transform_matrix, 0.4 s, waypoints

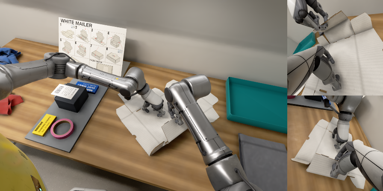R 622 -50 113, -12 -36 -92, 28 88 -38, 0, tips 18 41 121, 20 58 122, 7 48 68, -11 47 60. L 628 93 7, 1 -1 -100, -45 89 -1, 26, tips 15 -21 122, 17 -81 124, 7 -47 80, -11 -44 72. Base. Camera 233 -254 754, 45 48 -76, 75 -66 3
right matrix: -0.952 0.282 -0.120 0.622 0.306 0.879 -0.365 -0.050 0.003 -0.384 -0.923 0.113; gripper: 0.000; thumb: 0.018 0.041 0.121; index: 0.020 0.058 0.122; middle: 0.007 0.048 0.068; ring: -0.011 0.047 0.060
left matrix: -0.893 -0.450 0.007 0.628 -0.450 0.893 -0.007 0.093 -0.003 -0.010 -1.000 0.007; gripper: 0.026; thumb: 0.015 -0.021 0.122; index: 0.017 -0.081 0.124; middle: 0.007 -0.047 0.080; ring: -0.011 -0.044 0.072
base: 0.000 0.000 0.000

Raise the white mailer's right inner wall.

right matrix: -0.951 0.295 -0.093 0.620 0.309 0.909 -0.280 -0.071 0.002 -0.295 -0.955 0.114; thumb: 0.018 0.040 0.120; index: 0.020 0.059 0.122
left matrix: -0.890 -0.455 0.001 0.628 -0.455 0.890 -0.001 0.095 0.000 -0.001 -1.000 -0.004; gripper: 0.029; thumb: 0.015 -0.022 0.123; index: 0.015 -0.087 0.126
